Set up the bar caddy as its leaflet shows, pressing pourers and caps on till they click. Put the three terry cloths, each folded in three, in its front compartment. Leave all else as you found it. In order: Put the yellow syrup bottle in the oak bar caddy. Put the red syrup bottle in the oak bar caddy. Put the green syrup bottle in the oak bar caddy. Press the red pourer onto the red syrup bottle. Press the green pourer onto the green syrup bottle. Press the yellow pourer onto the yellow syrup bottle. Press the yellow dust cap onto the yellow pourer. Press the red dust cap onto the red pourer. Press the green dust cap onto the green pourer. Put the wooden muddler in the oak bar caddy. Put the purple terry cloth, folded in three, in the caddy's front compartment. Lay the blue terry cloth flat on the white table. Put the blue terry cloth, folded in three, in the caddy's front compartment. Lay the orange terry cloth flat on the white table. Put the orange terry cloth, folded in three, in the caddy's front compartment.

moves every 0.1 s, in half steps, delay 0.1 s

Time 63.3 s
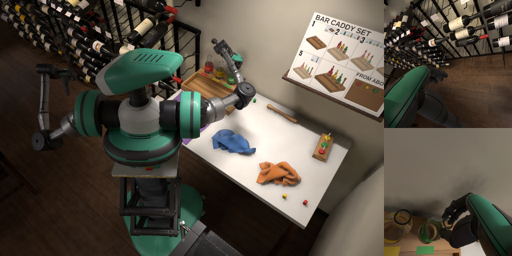C550 R558755575505600502588495548016t516531624i523563626m503560625r490543556l478542551e555720480 L333744524500600499497499400096t515512623i521394624m504394625r487393622l472396602e328747435

Rt499500500i500501500m500501500
Rt499500499m499501500
R499502498t500499499i500502500m499502500
Rt500499500i500502500m499502500
Rt500495500i500505500m500505500r500500501l500500501
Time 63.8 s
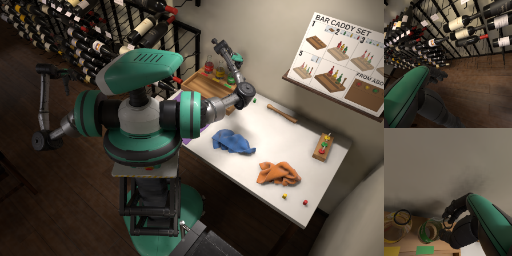C550 R558755575505600502588495547020t516528624i523566626m503562625r490543556l478542551e555720480 L333744524500600499497499400096t515512623i521394624m504394625r487393622l472396602e328747435

Rt499491500i500510499m501511500r500498503l501498503
Rt499493500i500507499m502509500r500499503l501498506
Ri500503500m502505500r500498506l500499503
Rm502501500r500500504l501498503
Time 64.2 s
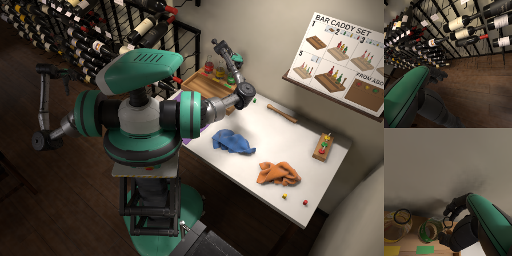C550 R558756575505600502588495547037t515521624i523574625m504572625r490542559l478540554e555720480 L333744524500600499497499400096t515512623i521394624m504394625r487393622l472396602e328747435

Rr500500504l501498503
Rr500500502
Rr500500502
R500496500l500501501
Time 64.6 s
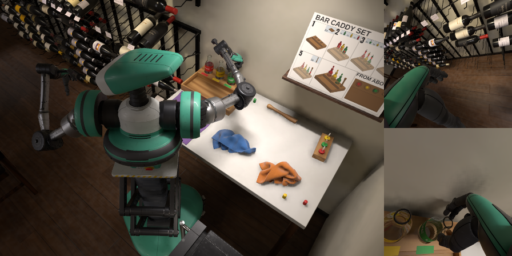C550 R558756575505600502588495547038t515520624i523574625m506573625r490541564l479538558e555720480 L333744524500600499497499400096t515512623i521394624m504394625r487393622l472396602e328747435

R500482500r500500501
R500466500r500499501
R499456498l500500501
R499456498
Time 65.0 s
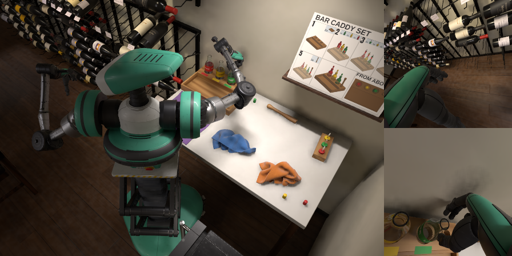C550 R558751575505600502588495547038t515520624i523574625m506573625r490540566l479539559e555719480 L333744524500600499497499400096t515512623i521394624m504394625r487393622l472396602e328747435

R499470498
hold
hold
R500500500
R501498497t500498500i500502500m500503500
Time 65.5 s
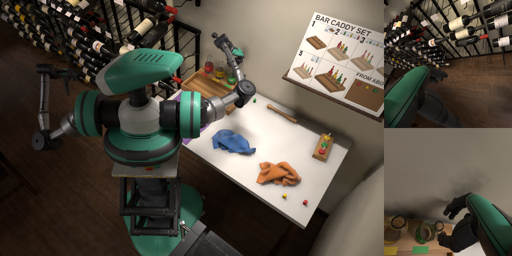C550 R558746575505600502588495547038t515520624i523574625m506573625r490540566l478539560e555717481 L333744524500600499497499400096t515512623i521394624m504394625r487393622l472396602e328747435

R501494479500502500500t500495500i500505500m500506500
R500490457
R500488444500502500500
R503486436501504502500
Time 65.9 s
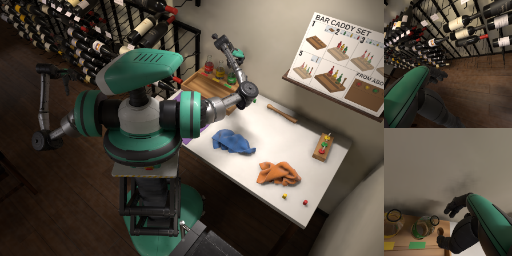C550 R558745569505600502588494547047t515516624i523578625m506578625r490540566l478539560e558717478 L333744524501600499497499400096t515512623i521394624m504394625r487393622l472396602e328747435

R506490434501504502500
R511494431501504502500
R517498428498504501500
R523500423498504501500
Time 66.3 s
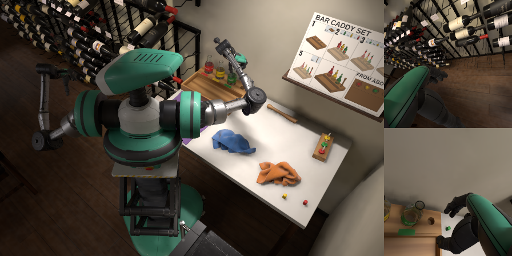C550 R559743555505600503590494544048t515515624i523579625m506579625r490540566l478539560e565716467 L333744524501600499497499400096t515512623i521394624m504394625r487393622l472396602e328747435

R527502418
R530502415499504503500
R533504411
R534506410498504501500
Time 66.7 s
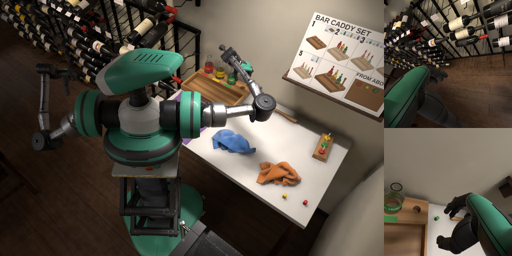C550 R565743537505600503591495542048t515515624i523579625m506579625r490540566l478539560e571710449 L333744524501600499497499400096t515512623i521394624m504394625r487393622l472396602e328747435

R539506410498504501500e502442395
R542508408499504503500
R547508408499504503500
R549510407498504501500
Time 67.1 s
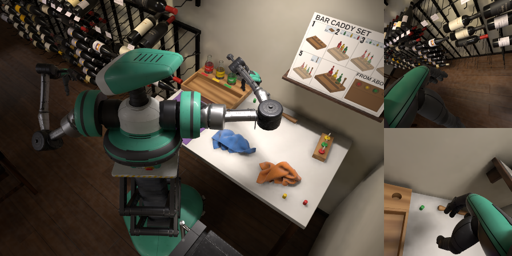C550 R574745518504600502592496539048t515515624i523579625m506579625r490540566l478539560e572697427 L333744524501600499497499400096t515512623i521394624m504394625r487393622l472396602e328747435

R553508412498504501500
R557510414499504503500
R560512417501504502500
R566512418500506500500e458482432
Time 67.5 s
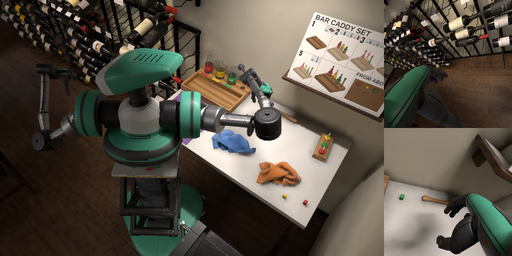C550 R585748499503600502593497537048t515515624i523579625m506579625r490540566l478539560e564687407 L333744524501600499497499400096t515512623i521394624m504394625r487393622l472396602e328747435

R569514421498506501500
R573516424499506503500
R575518427
R576518429500504500500
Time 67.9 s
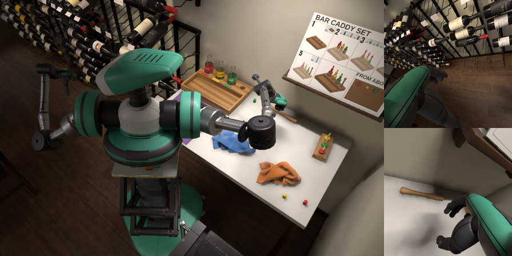C550 R600751483501600501594498533048t515515624i523579625m506579625r490540566l478539560e556683394 L333744524501600499497499400096t515512623i521394624m504394625r487393622l472396602e328747435

R578520433500506500500
R577520435500506500500
R576520438
R577518440500504500500e502512495
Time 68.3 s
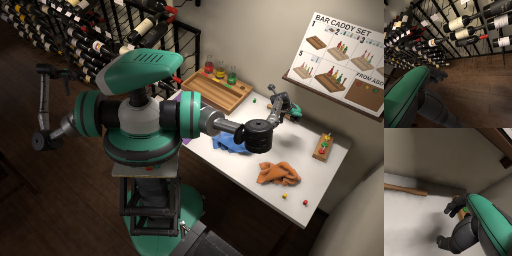C550 R616755469501600501595499530048t515515624i523579625m506579625r490540566l478539560e552683390 L333744524501600499497499400096t515512623i521394624m504394625r487393622l472396602e328747435

R574518443500506500500e506516499
R571520445
R568520449499504498500
R565516452
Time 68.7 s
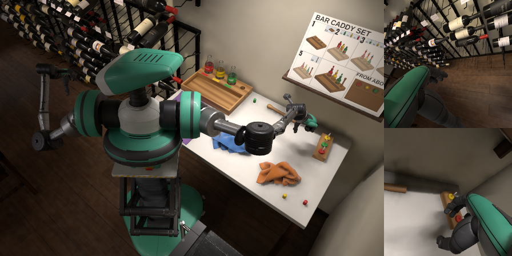C550 R632759457500600501596500528048t515515624i523579625m506579625r490540566l478539560e553685389 L333744524501600499497499400096t515512623i521394624m504394625r487393622l472396602e328747435

R561516457500502500500
R560516460
R559516465
R557514471
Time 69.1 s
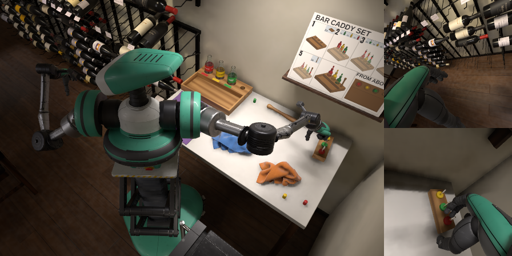C550 R645763448499600501596500526048t515515624i523579625m506579625r490540566l478539560e556689392 L333744524501600499497499400096t515512623i521394624m504394625r487393622l472396602e328747435

R553514472
R546512476
R528508485
R511502494
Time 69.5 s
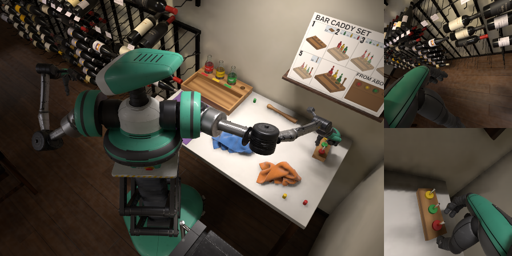C550 R655766443499600501596501526048t515515624i523579625m506579625r490540566l478539560e561695396 L333744524500600499497499400096t515512623i521394624m504394625r487393622l472396602e328747435

hold
hold
hold
hold
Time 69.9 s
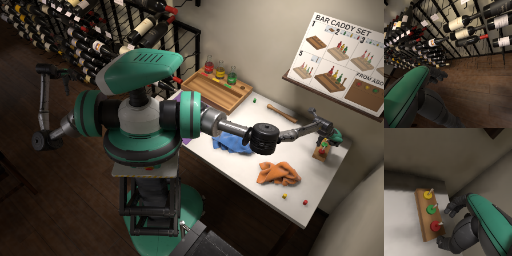C550 R656766442500600501596500526048t515515624i523579625m506579625r490540566l478539560e561696397 L333744524500600499497499400096t515512623i521394624m504394625r487393622l472396602e328747435

R504510500499500498500
R509520500
R510528502501500497500
R507532501
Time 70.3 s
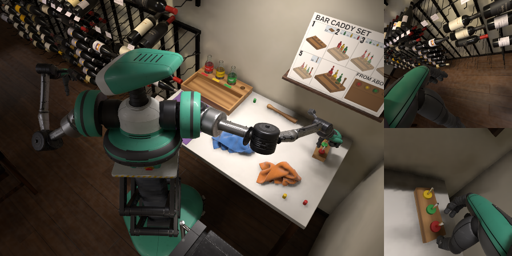C550 R657769442500600500596499526048t515515624i523579625m506579625r490540566l478539560e562696398 L333744524500600499497499400096t515512623i521394624m504394625r487393622l472396602e328747435

R504534500
R502536499
R500532500
R500526500
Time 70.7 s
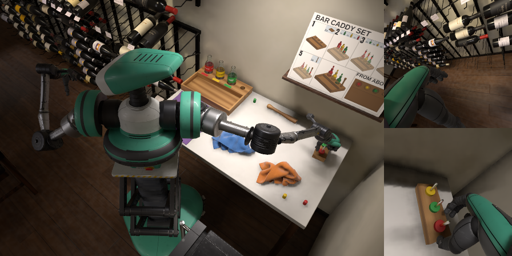C550 R658776442501600501596499526048t515515624i523579625m506579625r490540566l478539560e563699400 L333744524500600499497499400096t515512623i521394624m504394625r487393622l472396602e328747435

R500514500
R500504500
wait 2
R500500500
R500504500
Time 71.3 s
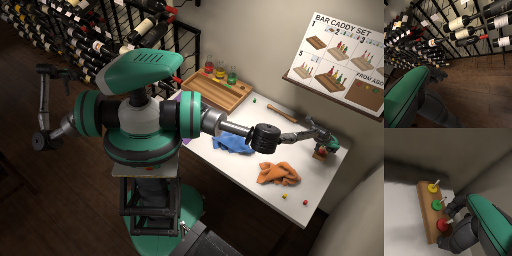C550 R658779442501600501596499526048t515515624i523579625m506579625r490540566l478539560e564700400 L333744524500600499497499400096t515512623i521394624m504394625r487393622l472396602e328747435

R500506500
R500506500
R500506500
R500506500
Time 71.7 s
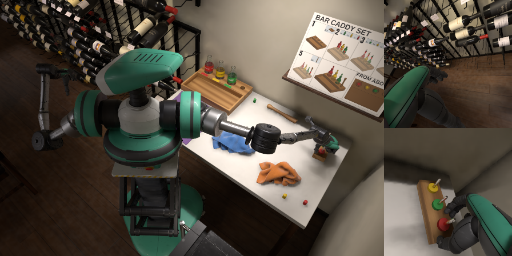C550 R658780442501600501596499526048t515515624i523579625m506579625r490540566l478539560e564701401 L333744524500600499497499400096t515512623i521394624m504394625r487393622l472396602e328747435

R500506500
R500506500
R500504500
R500504500
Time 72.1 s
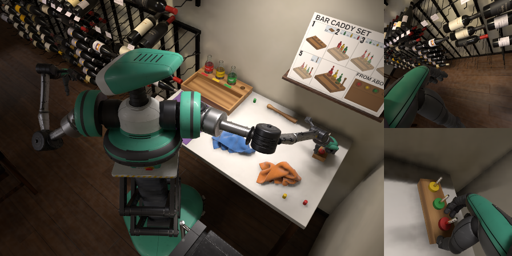C550 R658782442501600501596499526048t515515624i523579625m506579625r490540566l478539560e564701401 L333744524500600499497499400096t515512623i521394624m504394625r487393622l472396602e328747435

R500506500
R500500500
Rt500500501
hold
hold
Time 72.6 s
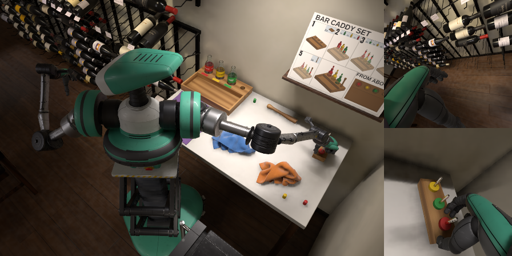C550 R658782442501600501596499526049t515515624i523579625m506579625r490540566l478539560e564701401 L333744524500600499497499400096t515512623i521394624m504394625r487393622l472396602e328747435

hold
hold
R503500501498500501500t500502500i500498500m500499500
R504500500t500508500i500493500m500493500
R503500501498500501500t500512500i500488500m500488500
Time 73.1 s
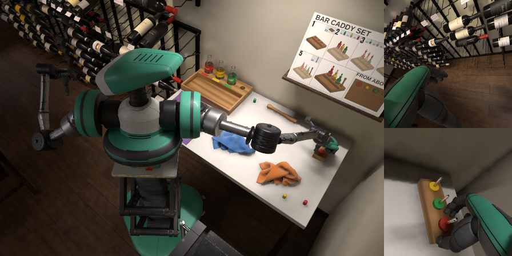C550 R658782442500600500596499526047t515516625i523577626m506578625r490540566l478539560e564701402 L333744524500600499497499400096t515512623i521394624m504394625r487393622l472396602e328747435

Rt500512500i500488500m500488500
Rt500512499i500487500m500488500
Rt500505498i500497499m500498499
Rt502520494i499491497m500493497r500500498l501500498
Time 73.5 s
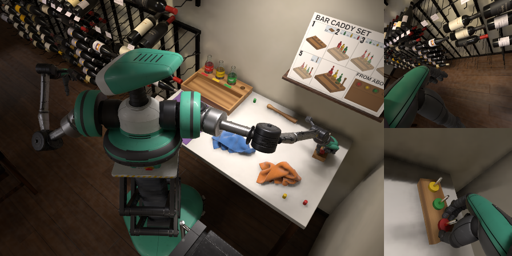C550 R658782442500600500596500526023t515527625i524564626m506565626r490540566l478539560e565701402 L333744524500600499497499400096t515512623i521394624m504394625r487393622l472396602e328747435

Rt504534486i498485494m499487493r500500497
Rt505538483i497481493m499482492r500500497l501500497
Rr500500497l501500497
Rt504536483i496479492m500481492r500500497
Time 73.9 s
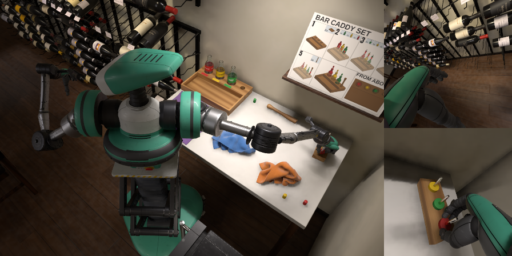C550 R658782442500600500596500526019t515531624i524565625m505565625r490540563l479539557e565701402 L333744524500600499497499400096t515512623i521394624m504394625r487393622l472396602e328747435

Rr500500497l500500498
Rr500500497l500500498
hold
Rr500501497l500501498
hold
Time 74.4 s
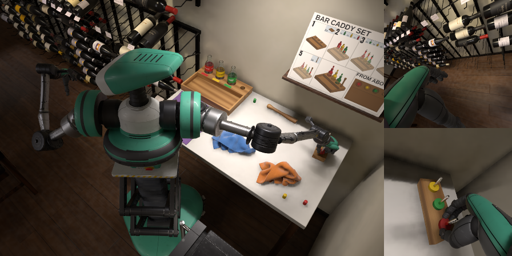C550 R658782442500600500596500526019t515530624i523565625m505565625r490540559l479539554e565701402 L333744524500600499497499400096t515512623i521394624m504394625r487393622l472396602e328747435

hold
R500492500m500481491r500501499l500501499
R500482500
R500476500
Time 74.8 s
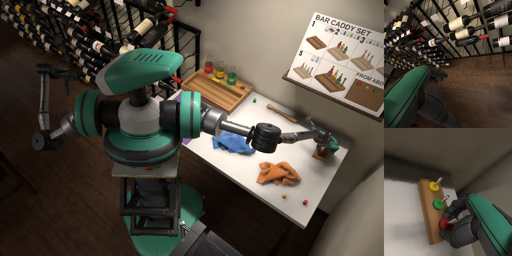C550 R658781442500600500596500526019t515530624i522565625m505565625r490541557l478540552e565701402 L333744524500600499497499400096t515512623i521394624m504394625r487393622l472396602e328747435

R500472500r499501499l500501499
R500470500
R499470498
R500474500501500502500
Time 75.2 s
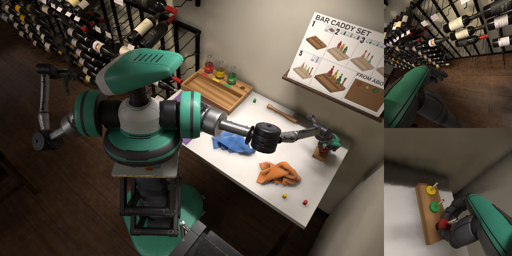C550 R658776442500600499596500526019t515531624i522565625m504564625r490542556l478542551e564699401 L333744524500600499497499400096t515512623i521394624m504394625r487393622l472396602e328747435

R500480500
R500488500
Rt503536483i498478492r500501500
hold
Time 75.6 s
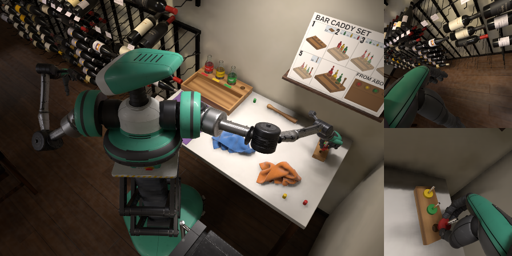C550 R658771442500600500597500526019t515531624i522565625m504564625r490542556l478542551e563698400 L333744524500600499497499400096t515512623i521394624m504394625r487393622l472396602e328747435

hold
R486482503
R471466506
R462460509
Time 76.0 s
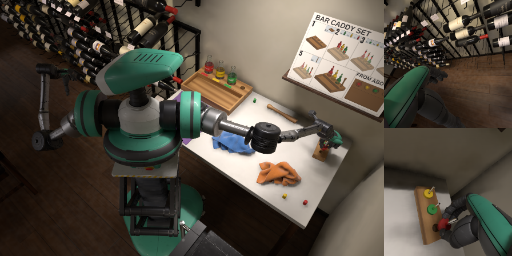C550 R657770443500600500596500526019t515530624i523564625m504564625r490543556l478542551e562697399 L333744524500600499497499400096t515512623i521394624m504394625r487393622l472396602e328747435

R456464511500498500500
R451468519
R449472524501496502500
R444476531501494502500
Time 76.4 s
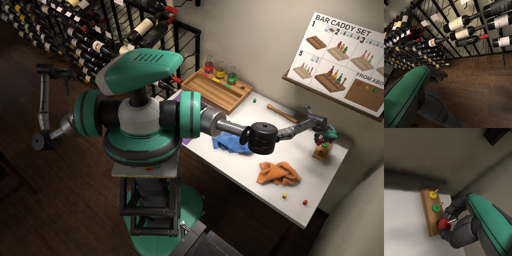C550 R648762445501600500596500527019t514530624i523564625m504564625r490543556l478542551e558690393 L333744524500600499497499400096t515512623i521394624m504394625r487393622l472396602e328747435

R440478536498492501500
R434478541498492501500
R430478548501494502500
R427480551501494502500e486486489
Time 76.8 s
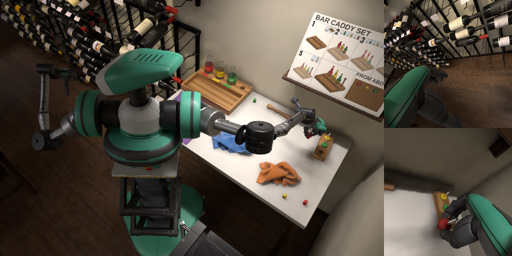C550 R636757453501600499595500532019t514530624i523564625m504564625r490543556l478542551e553684390 L333744524500600499497499400096t515512623i521394624m504394625r487393622l472396602e328747435

R427480554501492502500e489490492
R428478557501492502500e495490498
R430478561499494503500e500492504
R429476564498494501500
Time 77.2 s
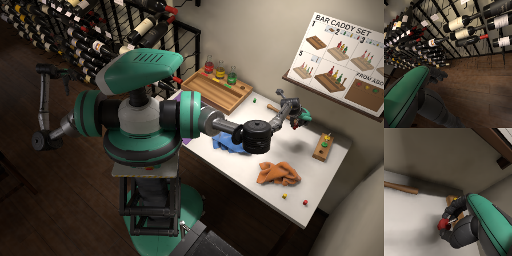C550 R620753464500600500593500536019t514530624i523564625m504564625r490543556l478542551e550681388 L333744524500600499497499400096t515512623i521394624m504394625r487393622l472396602e328747435

R428476565500494500500
R429472566501494502500
R429472566501494502500
R428472569499494503500
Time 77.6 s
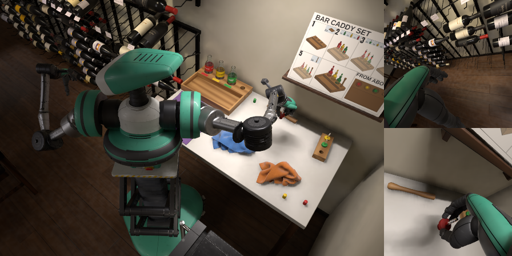C550 R605748478501600500592500540019t514530624i523564625m504564625r490543556l478542551e552680391 L333744524500600499497499400096t515512623i521394624m504394625r487393622l472396602e328747435

R427474572498494501500t503536483i497478491
R427476576500494500500
R431480579501494502500
R434484582501494502500
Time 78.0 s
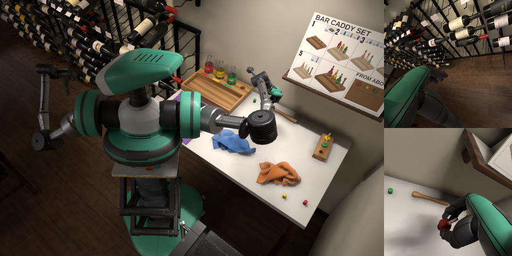C550 R590742493501600499590500544019t514530624i523564625m504564625r490543556l478542551e557679398 L333744524500600499497499400096t515512623i521394624m504394625r487393622l472396602e328747435

R437488582498494501500
R440492585500492500500
R441496587501492502500
R441498587501492502500
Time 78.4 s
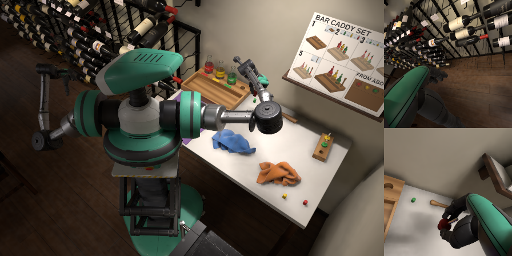C550 R576740510500600499588500548019t513530624i523564625m504564625r490543556l478542551e566685414 L333744524500600499497499400096t515512623i521394624m504394625r487393622l472396602e328747435

R442498589500492500500
R442498589500492500500
R441500587500492500500
R441500587500492500500e487590617
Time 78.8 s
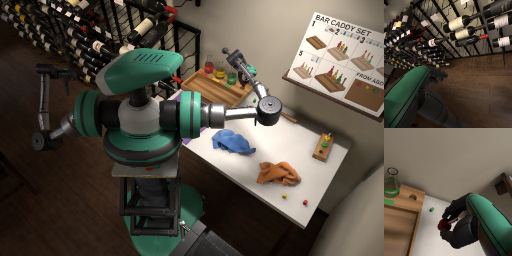C550 R564739529500600499585501552019t513530624i523564625m504564625r490543556l478542551e572700436 L333744524500600499497499400096t515512623i521394624m504394625r487393622l472396602e328747435

R441498587500492500500e473572613
R440498585501492497500
R441500582501492497500
R445500580500492500500
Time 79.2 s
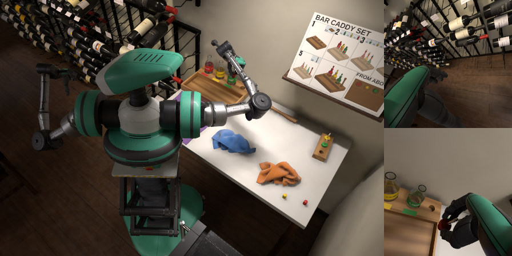C550 R552739547500600499582501557019t513530624i523564625m504564625r490543556l478542551e567716460 L333744524500600499497499400096t515512623i521394624m504394625r487393622l472396602e328747435

R447498580500492500500
R450498578502492499500
R451500575502492499500
R452500572502494499500
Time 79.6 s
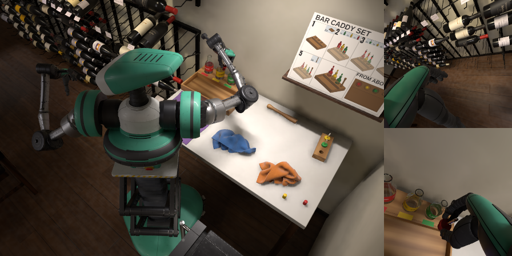C550 R540739564500600498579501561019t513530624i523564625m504564625r490543556l478542551e556721478 L333744524500600499497499400096t515512623i521394624m504394625r487393622l472396602e328747435

R455498569503494501500
R458500567
R464502566502496499500
R471506565502496499500
